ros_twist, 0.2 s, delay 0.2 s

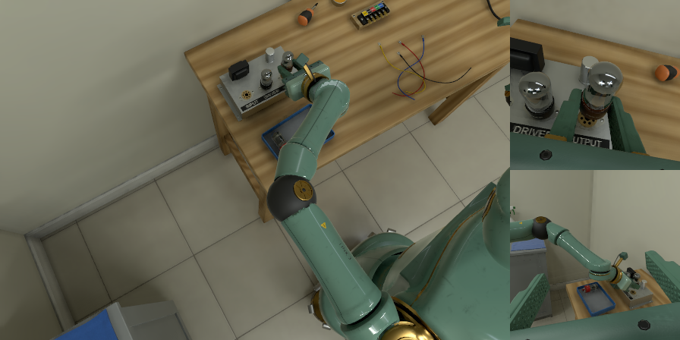R 352 -269 382, 57 82 -7, 80 -53 29, 110. L 716 -80 93, 83 -17 -53, -20 -98 0, 31. Camera 352 358 1011, 22 -19 -96, -66 -75 0

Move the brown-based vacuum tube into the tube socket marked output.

right_twist: {linear: {x: 0.000, y: 0.000, z: 0.000}, angular: {x: 0.00, y: 0.00, z: 0.00}}
right_gripper: {position: 0.110}
left_twist: {linear: {x: 0.001, y: -0.003, z: -0.015}, angular: {x: 0.00, y: 0.00, z: 0.00}}
left_gripper: {position: 0.021}
